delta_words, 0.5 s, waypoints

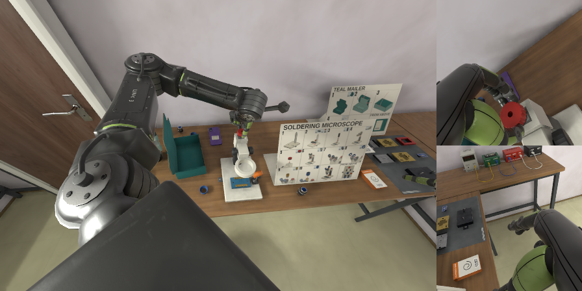R 620 396 180, 32 73 60, 88 0 -47, 96, tips 15 -11 123, 23 103 125, 7 105 125, -10 40 66, -21 39 59. L 100 421 435, 2 100 0, 8 -1 -100, 29, tips 14 -22 124, 23 -65 126, 6 -67 125, -10 -43 56, -22 -42 51. Base. Head 43 50. Camera 668, 0 76 65, 100 0 0

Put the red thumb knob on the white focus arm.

R right 0t500499501i500502500m500500500r500500500l500500499 L down 3 close 15t502483496i499508497m501508497r500501500l501501501 B500500500
